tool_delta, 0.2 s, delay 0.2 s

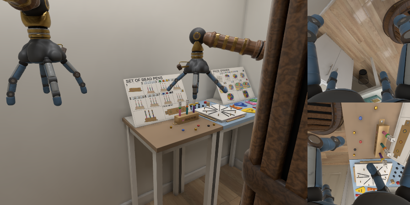R 218 220 905, 1 100 0, 29 0 96, 82, tips 0 -58 179, 146 0 157, 0 44 175, -146 0 158. L -359 135 587, 0 100 0, 79 0 62, 195, tips 0 110 179, 110 0 179, 0 -110 179, -110 0 179. Base. Camera 1225, -1 28 96, 100 2 0

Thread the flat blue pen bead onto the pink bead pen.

R500501500501500500465t500520490i500500500m500482487r500500499 L500500500 B500500500
